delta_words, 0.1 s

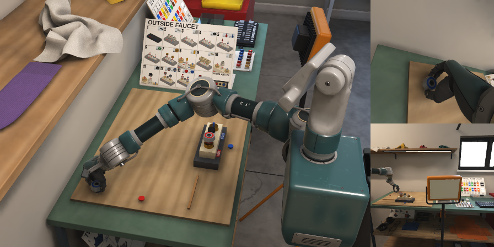R -300 1113 1126, 1 100 2, -74 0 68, 35, tips 15 21 124, 24 72 125, 6 71 125, -10 40 60, -21 40 54. Base. Camera 1152, 0 60 80, 100 0 0

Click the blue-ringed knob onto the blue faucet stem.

R right 7 up 8 away 8 cw 1 close 15t502519496i499490498m500489497r500501498l500500499
